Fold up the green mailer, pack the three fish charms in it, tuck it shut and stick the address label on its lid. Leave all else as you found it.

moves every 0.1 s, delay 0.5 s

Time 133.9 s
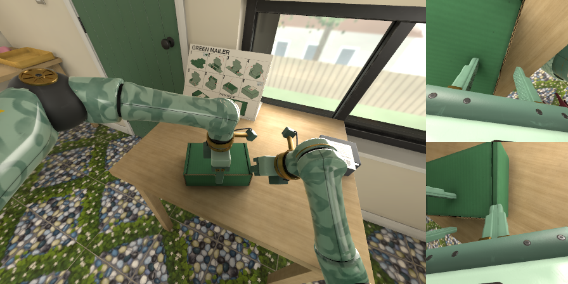C546 R530610324463580547593530521000e570615250 L504610322500600500502500400062e437536304 E500546

R543478514514492473500e529487512 L489484518507477488500
R547488511515490471500e537491496 L486493521508473486500
R547495507515490471500 L485496522509472486500
R549503506515490471500 L485497522509472486500
R550510507515490471500 L485496522509472487460
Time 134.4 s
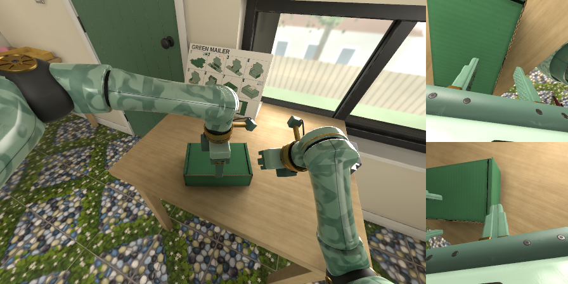C546 R537601327475581553596514525000e572612256 L503601323503600503508502400062e434530303 E500546

R551514503516490471500 L485496522509472487460
R552515495516490470530 L485496522509472486469
R551512485516490470500 L484496521509472486500
R548508478515490471500e548445445 L484496520508474487500
R540501474514490473500e539440457 L490497512505484492500
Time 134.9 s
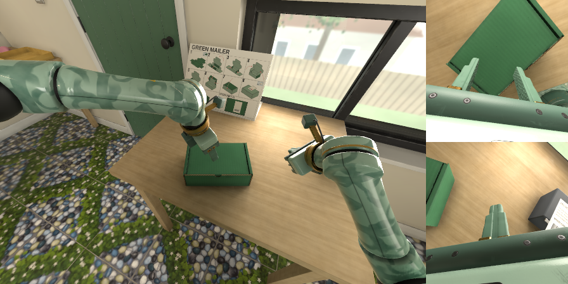C546 R563598333504569572582456537000e594606252 L496598335522594525557508418062e418528300 E500546

R533495472513491476500e528443466 L496499504502494497500
R529500479512492478500e515461474
R529513491512493479500e502488482
R523518498509495484500
R511511499504497492500
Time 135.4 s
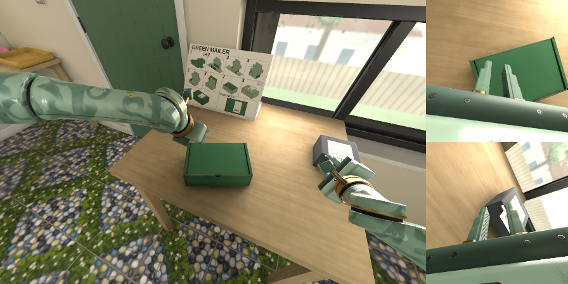C546 R590605327519539590539413529030e624585224 L487596346525583550590500456020e408531297 E500546

R503502499
hold
hold
R503500514500501500500
R506500526
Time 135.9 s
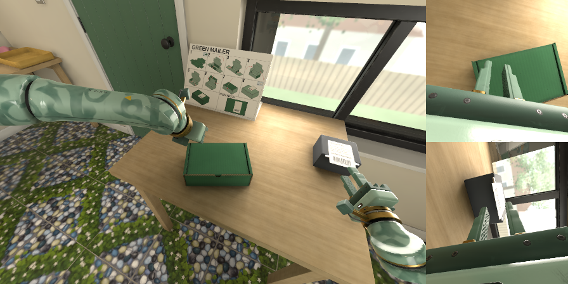C546 R604609320515514598503401514030e632569212 L487596347524582551591499458020e407531297 E500546

R506500526500501500500
R504500517500501500500
R502499507
hold
R500500500
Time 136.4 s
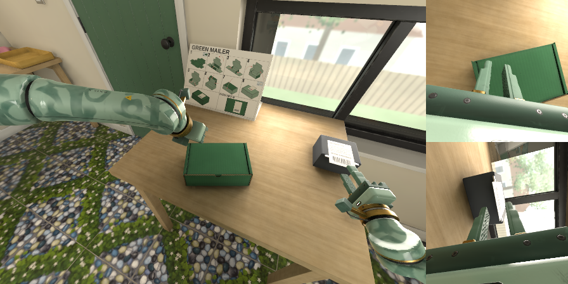C546 R605609324516514598502401514030e631571213 L487596347524582552591500458020e407531297 E500546

hold
R500499500500500500470
hold
hold
R500500499
hold
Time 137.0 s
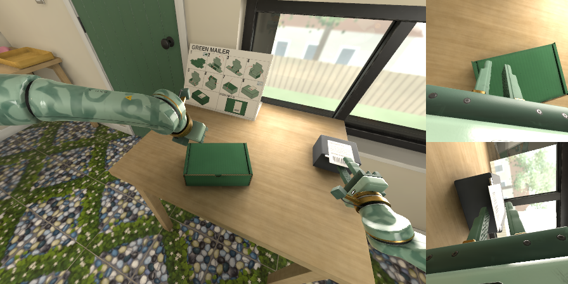C546 R607609330517514598502401514030e630575218 L487596347524582551591499458020e407531297 E500546

hold
R497478492
R490458485e516461500
R473458487500497499500e512469506
R459471495500495500500e502496511
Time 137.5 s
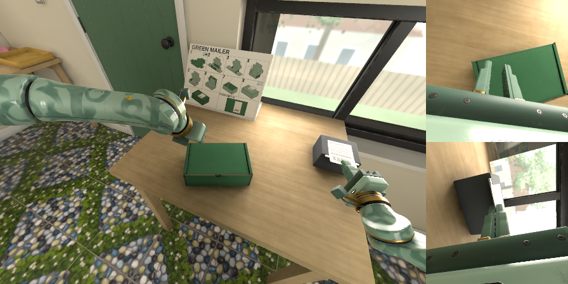C546 R607609330517514598503401513000e630575218 L487596347524582551591499458020e407531297 E500546

R450485500500495500500
R444494501500494500500
R441498502500492500500
R439499502500492500500
R440499502501492500500
